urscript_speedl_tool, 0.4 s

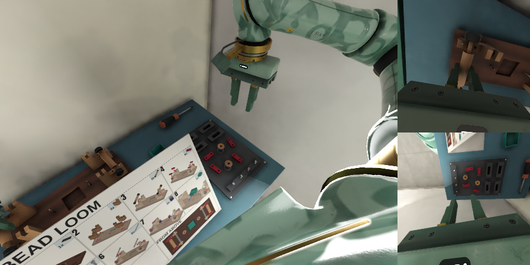R 110 295 341, 4 100 -6, -78 7 62, 32. L -519 524 92, 0 100 0, 65 0 76, 21. Base. Head -31 50. Camera 610, 0 77 64, 100 0 0

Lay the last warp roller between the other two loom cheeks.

speedl(in_tool([0.000, 0.000, 0.000, 0.00, 0.00, 0.00]), a=5) # right
rq_move(181) # right
speedl(in_tool([-0.002, 0.001, 0.008, 0.01, 0.02, 0.00]), a=5) # left
rq_move(255) # left
set_base([0.000, 0.000, 0.000])
set_head([0.00, 0.00])
